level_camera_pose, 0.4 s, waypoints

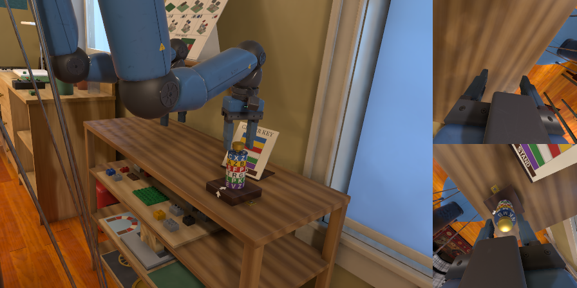R 78 256 806, -1 100 6, 94 -1 34, 52. L -123 268 1051, 0 100 0, -59 0 -80, 72. Base. Camera 399, 2 31 95, 100 -8 0
R520564452499600506594499534052 L469567513500600500441500420072 B500500500

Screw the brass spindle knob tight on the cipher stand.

R520564451500600500593500536012 L469567513500600500440500420072
